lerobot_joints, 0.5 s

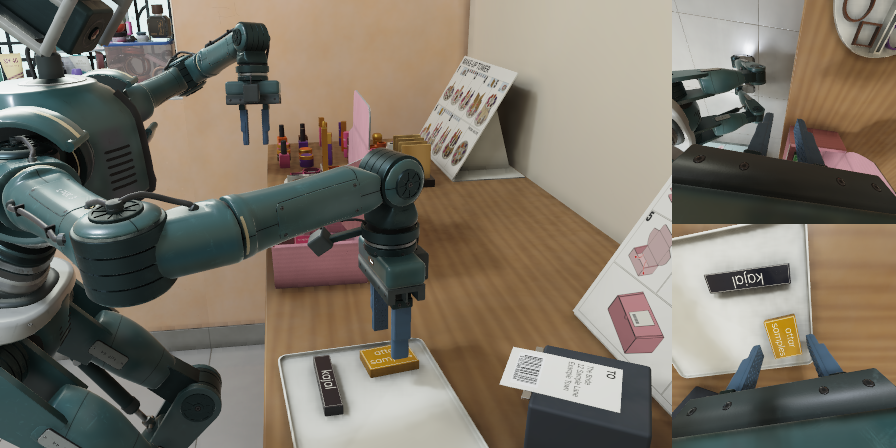R joints 88 57 -84 85 -92 95 -163, 509 -360 849, 0 -1 -100, -17 98 -1, 60. L joints 106 71 -80 124 116 -100 -38, 333 257 969, -2 -17 -98, 100 -9 0, 30. Torso joints 265. Base. Camera 386 -1012 1259, 8 93 -36, 99 -10 -3
{"right_j1.pos": 87.8, "right_j2.pos": 57.2, "right_j3.pos": -83.7, "right_j4.pos": 84.9, "right_j5.pos": -92.0, "right_j6.pos": 94.6, "right_j7.pos": -162.6, "right_grip.pos": 55, "left_j1.pos": 105.8, "left_j2.pos": 71.5, "left_j3.pos": -79.6, "left_j4.pos": 123.7, "left_j5.pos": 115.5, "left_j6.pos": -100.2, "left_j7.pos": -38.0, "left_grip.pos": 27, "t1.pos": 264.6, "forward.pos": 0.0, "left.pos": 0.0, "turn_left.pos": 0.0}

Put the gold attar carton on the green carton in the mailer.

{"right_j1.pos": 84.6, "right_j2.pos": 57.3, "right_j3.pos": -84.5, "right_j4.pos": 85.0, "right_j5.pos": -93.5, "right_j6.pos": 90.8, "right_j7.pos": -162.5, "right_grip.pos": 55, "left_j1.pos": 105.8, "left_j2.pos": 71.5, "left_j3.pos": -79.6, "left_j4.pos": 123.7, "left_j5.pos": 115.6, "left_j6.pos": -100.3, "left_j7.pos": -38.0, "left_grip.pos": 27, "t1.pos": 264.7, "forward.pos": -0.2, "left.pos": 0.0, "turn_left.pos": 0.0}
